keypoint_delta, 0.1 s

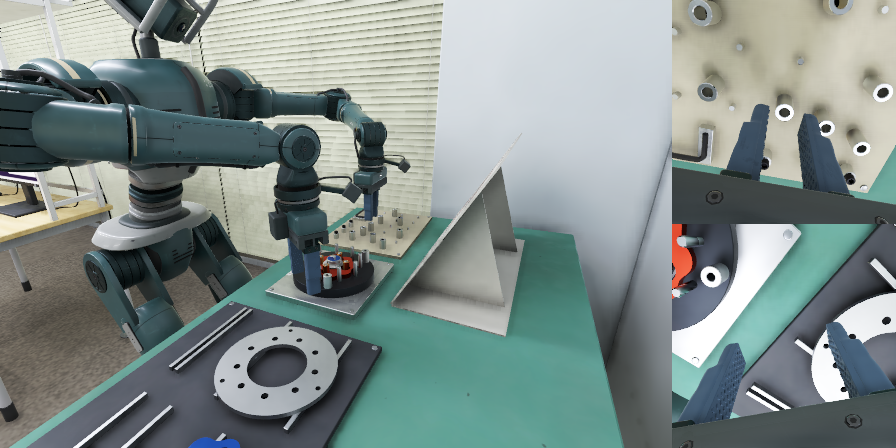R -60 281 516, 1 100 1, 42 0 -91, 65. L 84 315 910, 0 100 0, -47 0 -89, 25. Base. Camera 363, -1 35 94, 100 3 0

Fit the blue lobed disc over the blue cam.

R484500446490500505508500495 L500500500 B500500500
